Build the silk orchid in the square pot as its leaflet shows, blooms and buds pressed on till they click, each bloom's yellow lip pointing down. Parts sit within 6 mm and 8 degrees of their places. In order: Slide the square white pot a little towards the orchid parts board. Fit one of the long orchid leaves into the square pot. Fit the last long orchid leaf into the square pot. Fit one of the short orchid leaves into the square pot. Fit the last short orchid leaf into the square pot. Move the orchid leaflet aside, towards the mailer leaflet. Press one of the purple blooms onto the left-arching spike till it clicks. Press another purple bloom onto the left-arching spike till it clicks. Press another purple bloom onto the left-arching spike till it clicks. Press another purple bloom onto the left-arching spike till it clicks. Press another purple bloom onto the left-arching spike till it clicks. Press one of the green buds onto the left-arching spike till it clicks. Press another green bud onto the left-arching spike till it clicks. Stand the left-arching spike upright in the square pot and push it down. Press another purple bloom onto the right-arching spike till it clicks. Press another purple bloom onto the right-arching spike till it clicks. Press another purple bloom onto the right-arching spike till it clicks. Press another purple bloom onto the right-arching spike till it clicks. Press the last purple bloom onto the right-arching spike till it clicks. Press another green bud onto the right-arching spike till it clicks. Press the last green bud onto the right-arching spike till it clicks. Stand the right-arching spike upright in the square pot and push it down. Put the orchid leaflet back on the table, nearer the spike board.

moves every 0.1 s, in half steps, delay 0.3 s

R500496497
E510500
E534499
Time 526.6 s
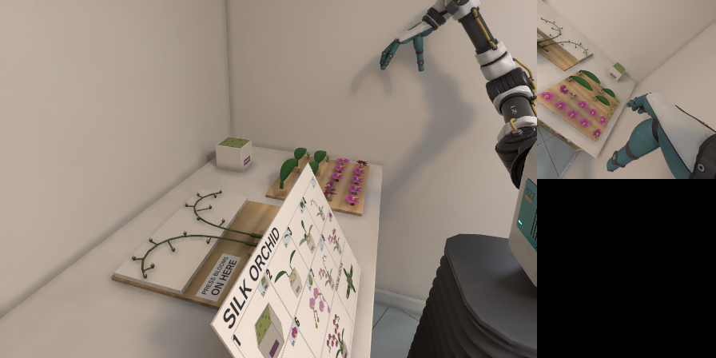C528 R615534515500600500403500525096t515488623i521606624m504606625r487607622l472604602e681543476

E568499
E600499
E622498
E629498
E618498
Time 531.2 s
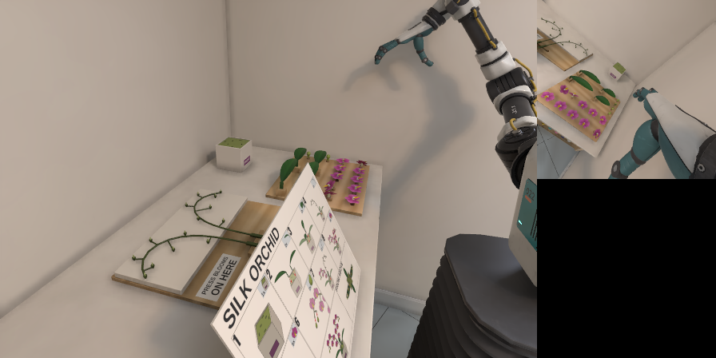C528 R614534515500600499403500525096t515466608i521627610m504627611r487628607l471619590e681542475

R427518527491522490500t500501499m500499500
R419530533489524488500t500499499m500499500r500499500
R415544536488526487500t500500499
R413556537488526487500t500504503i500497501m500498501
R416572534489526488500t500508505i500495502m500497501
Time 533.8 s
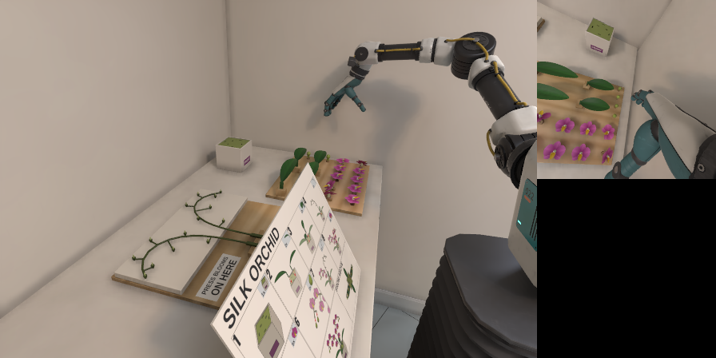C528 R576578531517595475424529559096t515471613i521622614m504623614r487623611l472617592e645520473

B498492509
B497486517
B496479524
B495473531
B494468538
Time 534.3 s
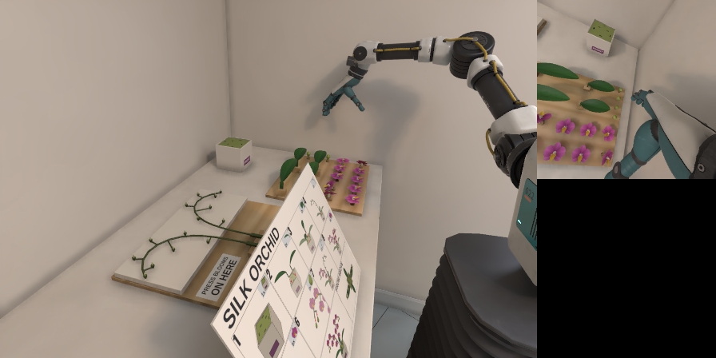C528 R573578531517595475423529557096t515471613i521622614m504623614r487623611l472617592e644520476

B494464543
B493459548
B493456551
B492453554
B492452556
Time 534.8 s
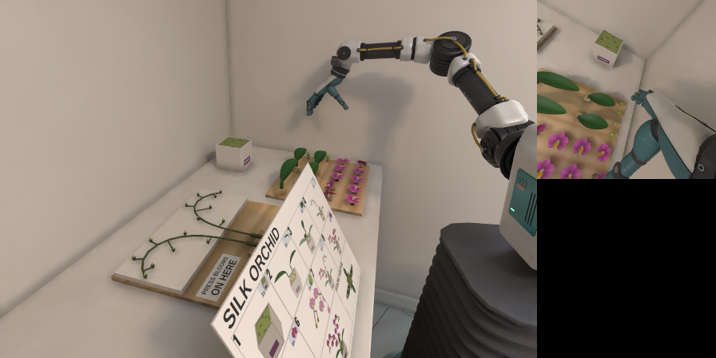C528 R556578535521595478416529546096t515471613i521622614m504623614r487623611l472617592e633520490

B492452556
B492451557
B492452555
B492455552
B493458549
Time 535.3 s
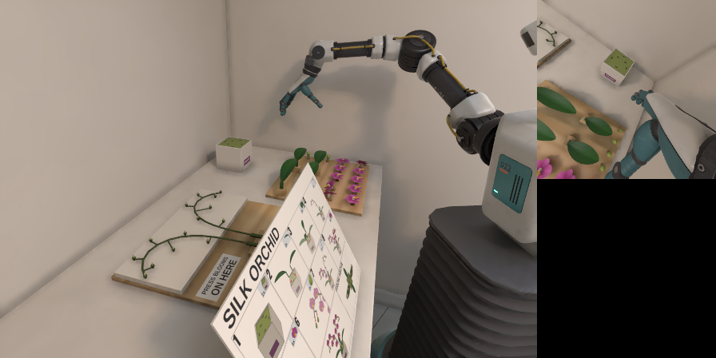C528 R530578536525595482408529527096t515471613i521622614m504623614r487623611l472617592e615520507

B494462545
B494465541
B494471534
B495476527
B497482521
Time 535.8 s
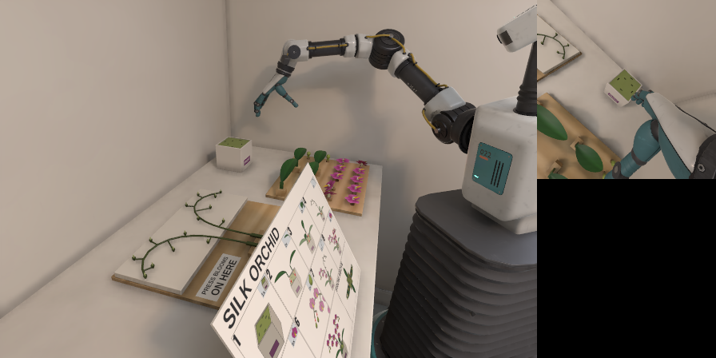C528 R508578533527595487405529511096t515471613i521622614m504623614r487623611l472617592e598520519

B498489513
B499495506
hold
hold
hold
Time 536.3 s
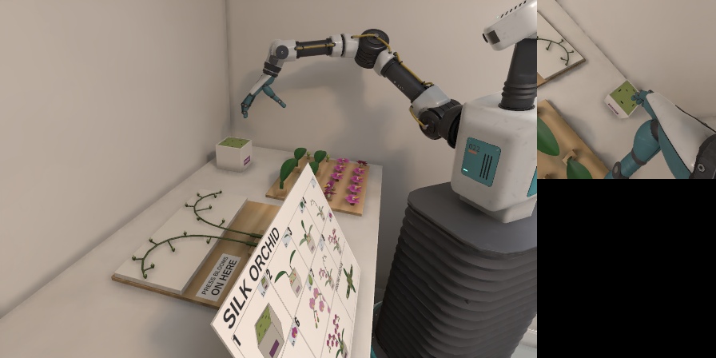C528 R500578531528595489404529505096t515471613i521622614m504623614r487623611l472617592e590520523

hold
hold
hold
hold
R486494500499506506500
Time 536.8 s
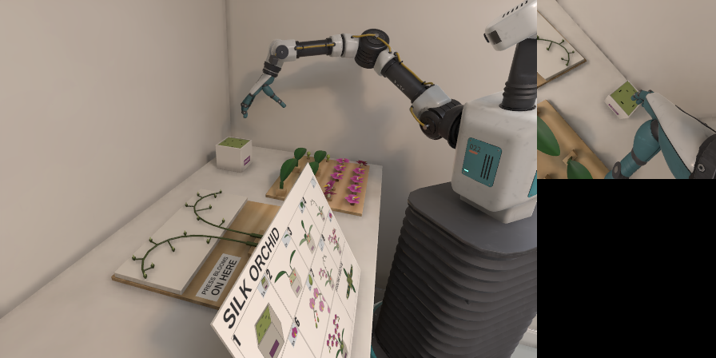C528 R500578531528595489404529505096t515471613i521622614m504623614r487623611l472617592e590520523

R466496504499512513500
R441504507501518519500
R428516510499522523500
R421530510497524524500
R424542510499524526500
R430556508500522524500
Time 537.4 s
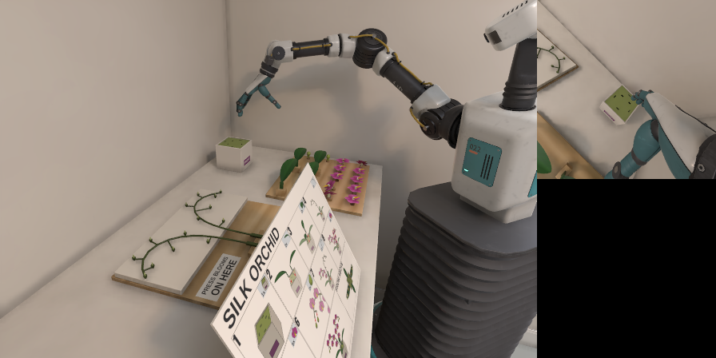C528 R491579532519597487403521513096t515471613i521622614m504623614r487623611l472617592e584520518

R440566509500520520500
R457568506499516516500
R472564503501510512500
R490552500500506507500
R500538500
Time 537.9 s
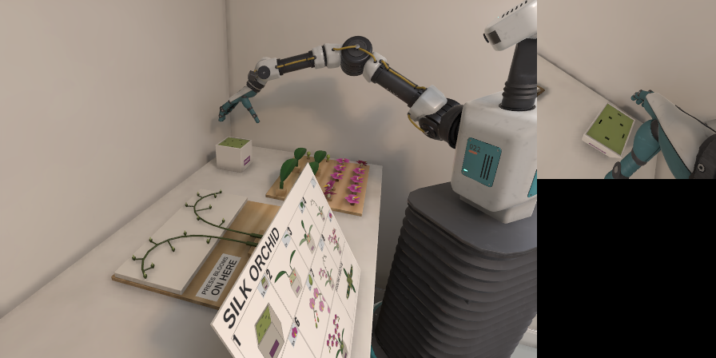C528 R473592534499599484405504530096t515471613i521622613m504623614r487623611l472617592e572529510

R506520498
hold
hold
hold
hold
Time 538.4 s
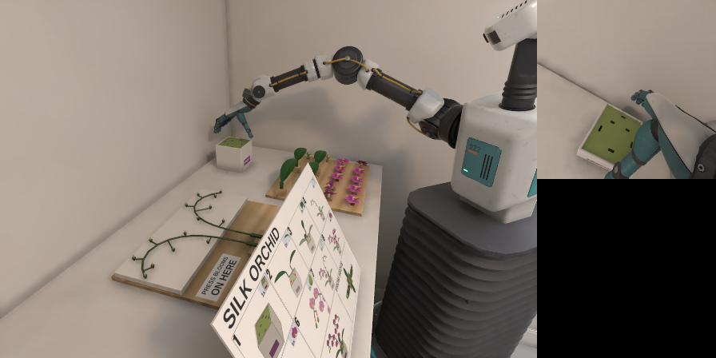C528 R469603535494598484406500534096t515471613i521622613m504623614r487623611l472617592e569532510

hold
hold
R508494494
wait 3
R508508497t500504503i500495504m500495504r500496504l500498502
R509520496t500505503
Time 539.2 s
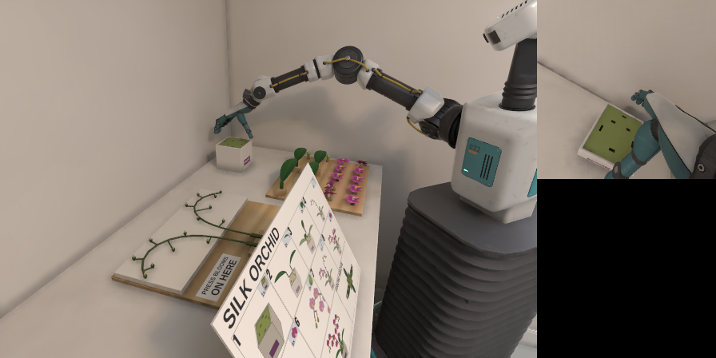C528 R469603535494599484406500534096t515471613i521622613m504623614r487623611l472617592e570532510

R510532493r500495503
R510532493t500501500i500498501m500499500
R510530493t500504501i500496501m500499500
R510524493t500501501i500499500
R507518493t500501501i500498501m500499501
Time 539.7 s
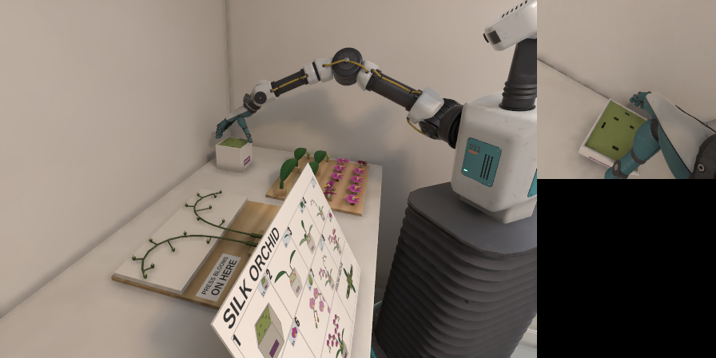C528 R470609534494599484406500534096t515476616i521617617m504618618r488618615l472615594e569534510

R505512494t500498500i500502500m500500501
Rt500499500
hold
hold
hold
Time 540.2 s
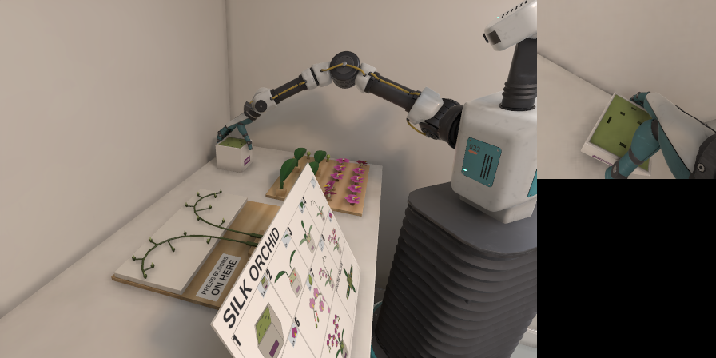C528 R470614533494599484406500534096t515477617i521617618m504618619r488618615l472615594e568536510

hold
Rt500506503i500493504m500494503r500497503l500495504
hold
Ri500493504m500495503r500496503l500495504
Rt500497498i500499500m500496503r500494503l500496503
Rm500496503r500494503l500501500
Rm500495502r500495503
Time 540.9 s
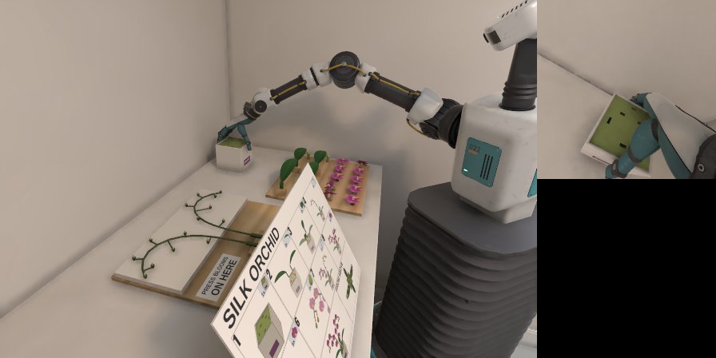C528 R470614533494598484406500534096t515480619i521614620m504612622r488615618l472611598e568536510

Rm500494501r500496502
Rm500494501r499500500
Rt500505502i500497501m500498500r500498500l500494504
Rt500519506i500490503m500495501r500497501
Rt501532507i500483505m500491501r500496501l500494504
Rt501523505i500488503m500492501r500494502
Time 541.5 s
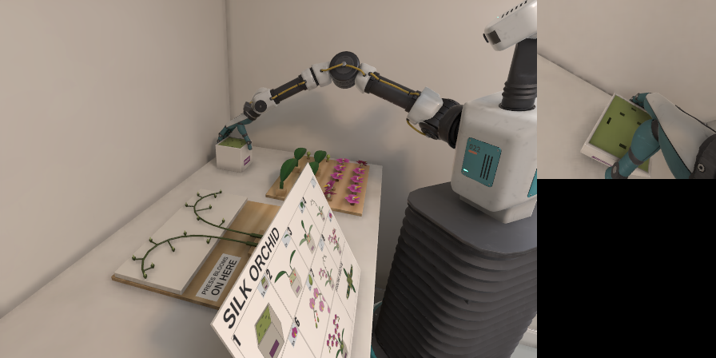C528 R470614533494599484406500534096t515478617i521612620m504607625r487609620l472610599e568536510

Rt500523504i500487504m500489501r500494502l500494504
Rt499524504i500486505m500488502
Rt498526504i500485505
Rt498527504l500495503
Rt498528504i499482505m501488501
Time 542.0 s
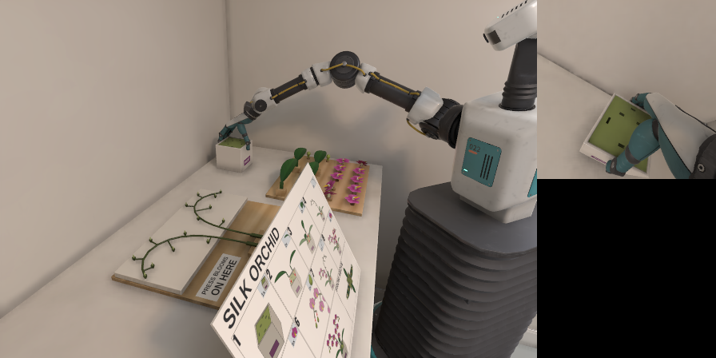C528 R470613534494599484406499533096t516485621i521609622m504605625r487606622l472607600e568536510

Rt498529504r501495501
R510500493499504498500t498531504i500481505m501487501
R511498492499506498500
R513498491499508498500
R512498489499510498500
R512498486500510500500
R512498486500510500500
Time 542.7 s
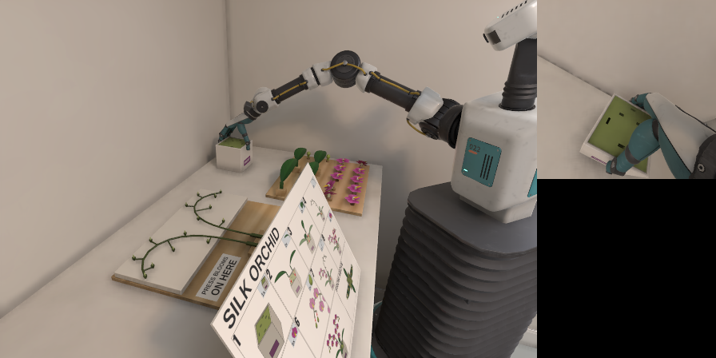C528 R470613533493598484407499536096t516485621i521609622m504605626r487606622l472607600e569535511

R512498486499510498500
R512498486499512498500t496531503i500480505m501486501r501494502l501494503
R511498485500512500500
R511498485500512500500
R511500485500512500500
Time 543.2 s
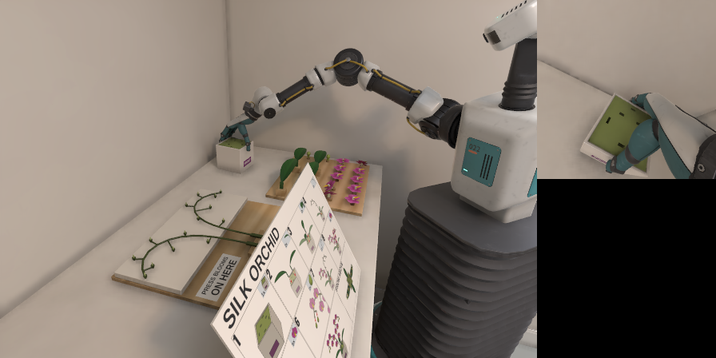C528 R471613532493599484409500542096t516486622i521610622m504606626r487607621l472608600e572534515

R511500485500514500500t495529502i500478505m501484501
R512500482498516501500
R510500480500518503500
R509500479500520503500t493528502m501483501r501491502
R511500477501522502500
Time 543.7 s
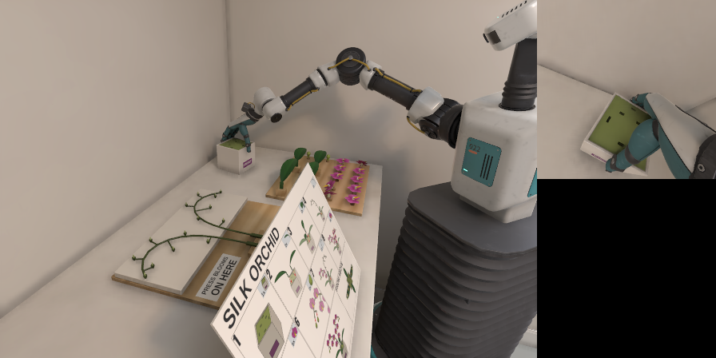C528 R473613530492599485414501551096t517487622i520610621m503608625r487608621l472608600e575534517

R511500477501522502500
R511500477500520503500
R509500481500516503500t492528502r502492502l501493505
R506500484500512503500
R505502487501508502500t491527502i501478506m502482501
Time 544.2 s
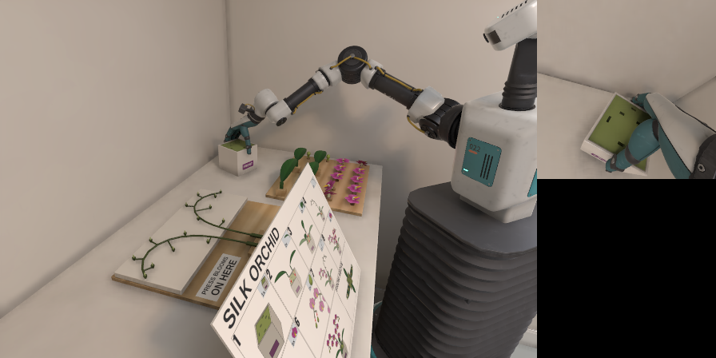C528 R475613526490599487424501565096t517487622i520610621m503608625r487608621l472608600e575533518

hold
R504504495
hold
hold
Rt496513502i500488504m501491501r501496501l500496502
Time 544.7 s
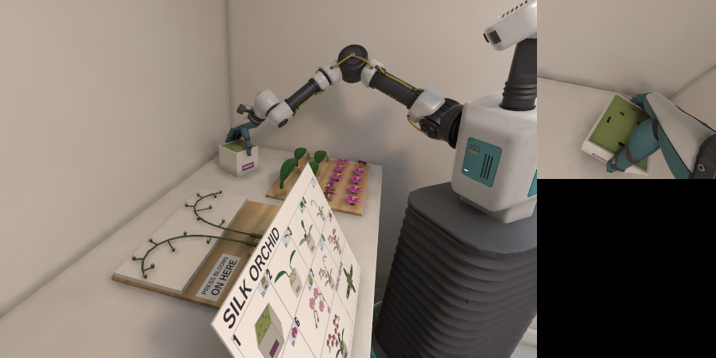C528 R475613525489598487428501569096t515487622i521611621m504608625r487608621l472609599e575532517

Rt500499500i500500501m499500500r499500500l499500500
Rt500498500i500502499m500502499r500502499l500502498
Rt500497499i500502498m500504498r500504498l500504497
Rt500494497i500507493m501508494r501507495l501505496
Rt500487491i500514487m501517487r501519486l498513487
Rt502484488i501515487m500511492r500514489l499507493
Rt501492494i501505496m500505496r500505496l499503497
Rt499501499i500496504r500497502
